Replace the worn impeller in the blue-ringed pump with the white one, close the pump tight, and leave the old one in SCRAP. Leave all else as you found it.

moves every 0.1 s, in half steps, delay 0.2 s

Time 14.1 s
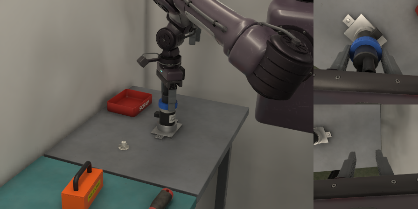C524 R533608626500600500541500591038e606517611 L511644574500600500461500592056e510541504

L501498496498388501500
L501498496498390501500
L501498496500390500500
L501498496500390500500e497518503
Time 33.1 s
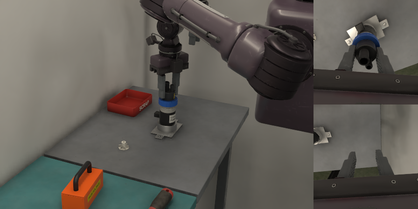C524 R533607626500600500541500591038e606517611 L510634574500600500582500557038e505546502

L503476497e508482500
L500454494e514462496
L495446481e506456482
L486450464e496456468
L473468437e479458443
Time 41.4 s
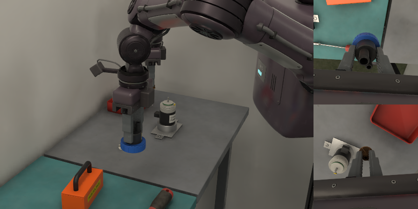C524 R496634594501600499488501599012e561535617 L488623485500600500540500591038e523532422

R445538572e447518493
R451540567e446516490
R468542544
R486542518
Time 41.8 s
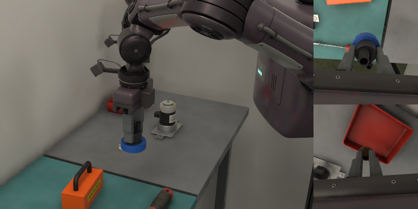C524 R483643611501600499488501599012e551539617 L488623484500600500540500591038e523531422

R497524503
hold
hold
R506498498
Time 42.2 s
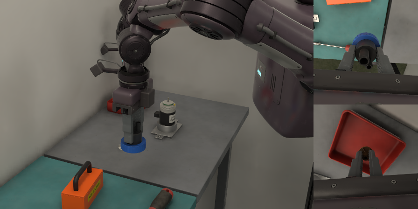C524 R479651615501600499488501599012e545542616 L488623484500600500540500591038e523531421

hold
R504500499
R501512498
R501524498
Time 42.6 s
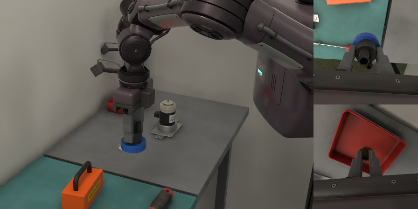C524 R480651615500600499488501599012e545542616 L488623484500600500540500591038e523531421

R504530499
R504532499501502502524
R504526499
R504518499500500500500
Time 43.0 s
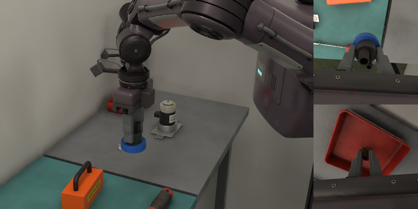C524 R479657615501600500488501599012e543544616 L488623484500600500540500591038e523531422

R501508498
hold
hold
hold
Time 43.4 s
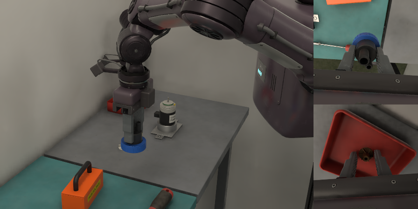C524 R479661615501600499488501599036e541546615 L488623484500600500540500591038e523531421

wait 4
R504496499
hold
R504496499
hold
R503496497
R503492497
R504472499
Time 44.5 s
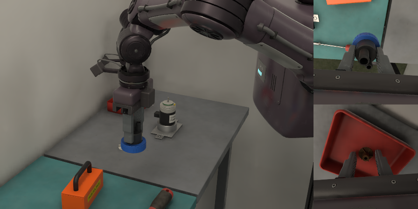C524 R480660615500600499488501599036e541546616 L488623484500600500540500591038e523531421

R503450495
R503438479
R503440458
R502462427
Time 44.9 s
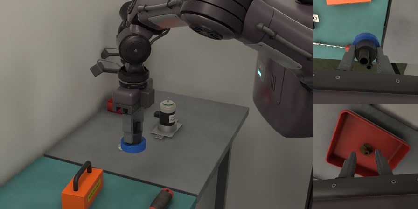C524 R479653614500600499488501599036e544544616 L488623485500600500540500591038e523531421

R500488405
R502500396
R499500395
R501500394
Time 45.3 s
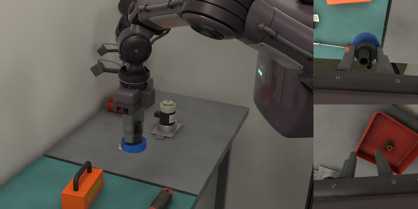C524 R479647598500600500488500599036e544540614 L488623484500600500540500591038e523531421

R501500394
R501500394
R499500395
R499500395
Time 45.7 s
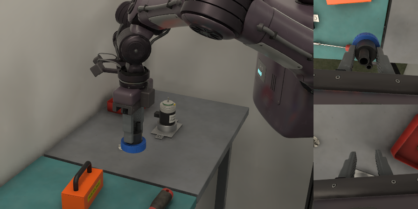C524 R479648575500600500488500599036e535538608 L488623484500600500540500591038e523531422

R500502397
R500512407
R500524421
R500536452
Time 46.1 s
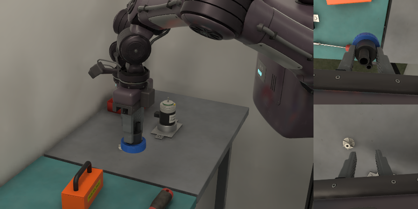C524 R479649552501600500488500599036e523535597 L488623484500600500540500591038e523531422

R501542481
R503528497
hold
hold
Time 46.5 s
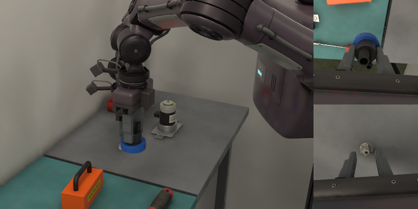C524 R479657543501600500488500599036e515539589 L488623484500600500540500591038e523531422

hold
hold
hold
hold
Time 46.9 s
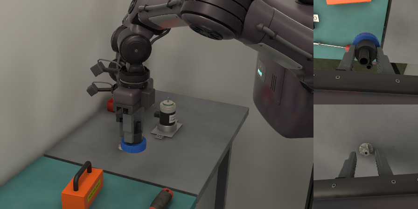C524 R479657544500600500488500599036e515539589 L488623484500600500540500591038e523531422

hold
R502512499
R504524499500500500464
R504520499
R502508499
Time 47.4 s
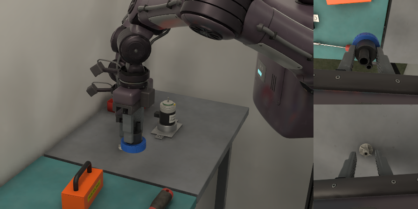C524 R479658544500600500488501599036e514540589 L488623484500600500540500591038e523531422

hold
hold
R503498497
hold
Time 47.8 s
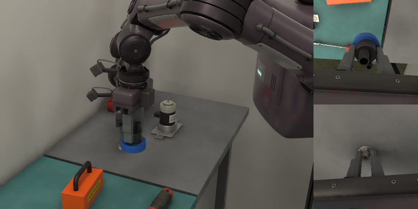C524 R479661544501600499488501599012e513541589 L488623484500600500540500591038e523531422

hold
hold
R502472499
R504444501e521478517
R517420510e536478536
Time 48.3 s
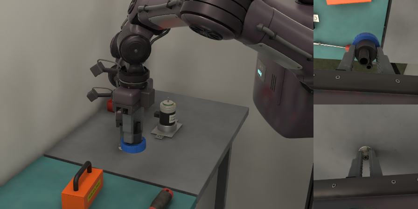C524 R479661544501600500488501599012e513541588 L488623484500600500540500591038e523531422

R531410525e551474546
R546420542e566478555
R562438556
R573448564502500499500e587500564
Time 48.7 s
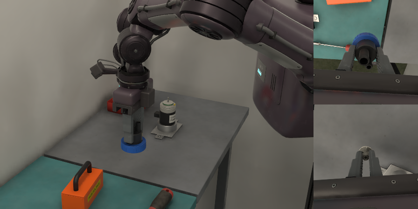C524 R483643548500600499488501599012e522536597 L488623484500600500540500591038e523531422

R576454567e593512564
R573460566e594542566
R570462560
R558474549e568560540
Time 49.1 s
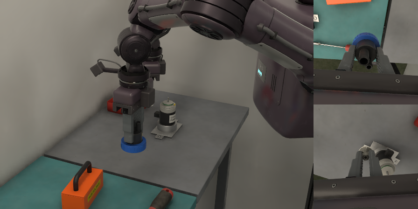C524 R496633560500600499488501599012e542537612 L488623485500600500540500591038e523531422

R543488536e550522518
R534494528e543494507
R528502521e538484502
R518518512e520478497
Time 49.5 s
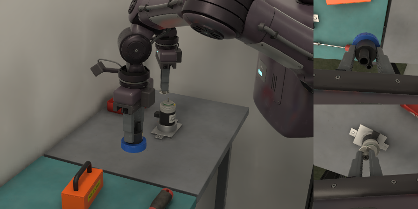C524 R508628572500600499488501599012e559549622 L488623485500600500540500591038e523532422

R510526506e503480495
hold
hold
hold
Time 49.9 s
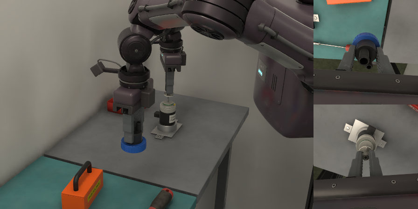C524 R511632574500600500488500599012e564545622 L488623484500600500540500591038e523531422

hold
R503500497
R501502498e495494497
R502506499e497484495
R502508499e497484495
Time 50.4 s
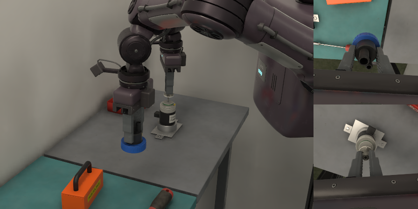C524 R511632574500600500488500599012e564545622 L488623484500600500540500591038e523531422

R504508499e495486495
R504510499e495488497
R504512499e492488494
R504512499e490490494
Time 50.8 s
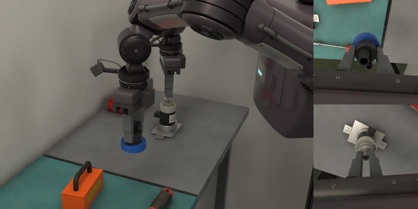C524 R511634574500600500488500599012e563541621 L488623484500600500540500591038e523531422

R504514499e491494496
R504518499e489502499
R504520499
R504520499
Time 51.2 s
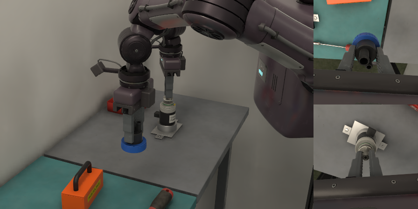C524 R511635574500600500488500599012e563538619 L488623484500600500540500591038e523532422

R504522499
R506522498
R506522498
R506526498
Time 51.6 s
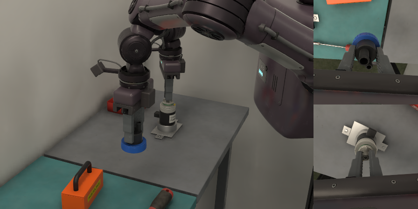C524 R511637574500600500488500599012e562539619 L488623484500600500540500591038e523532422

R502500499500500500500
R504500499
hold
hold
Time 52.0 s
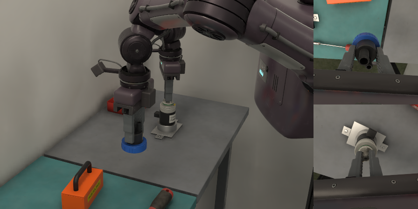C524 R511638574500600500488500599012e562540619 L488623484500600500540500591038e523532422

hold
hold
R506498498500500500500
R506496498
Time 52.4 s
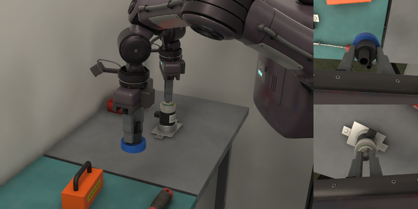C524 R511638574500600500488500599012e562539619 L488623484500600500540500591038e523532422

hold
hold
R506494498
R506492498
hold
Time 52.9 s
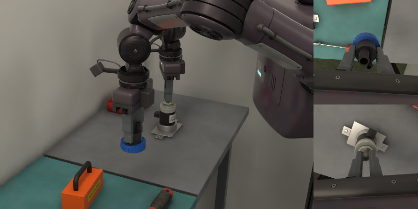C524 R511638574500600500488500599012e562539619 L488623484500600500540500591038e523532422

hold
R506494498499500498522
hold
hold
R504496499
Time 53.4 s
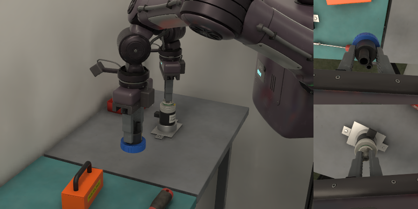C524 R511638574500600500488500599012e562539619 L488623484500600500540500591038e523532421

hold
hold
hold
hold
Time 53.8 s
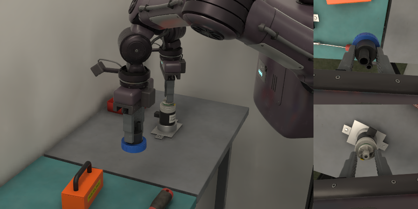C524 R511637574501600500488500599034e562539619 L488623484500600500540500591038e523532422

hold
R504472499
R498446499
R475430498e501454479
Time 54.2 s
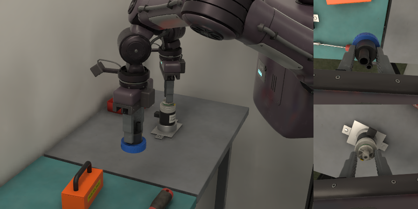C524 R511637574501600500488501599034e562539619 L488623484500600500540500591038e523532422

R451426501e482434463
R425438499e458440457
R409452499e439454456
R402460499e433464456
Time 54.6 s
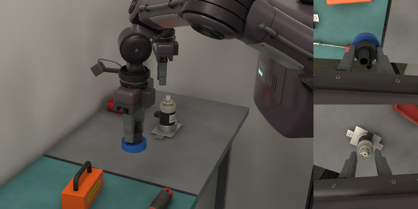C524 R503622574500600500489500599034e563530615 L488623484500600500540500591038e523532422

R406462498501498502500e433474458
R423468498
R444474498
R471484499
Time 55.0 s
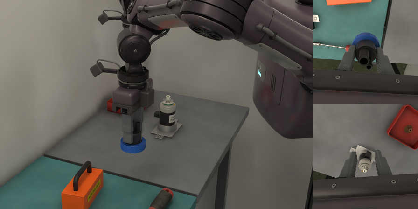C524 R482614574501600500488500599034e549522605 L488623484500600500540500591038e523532422

hold
hold
hold
hold
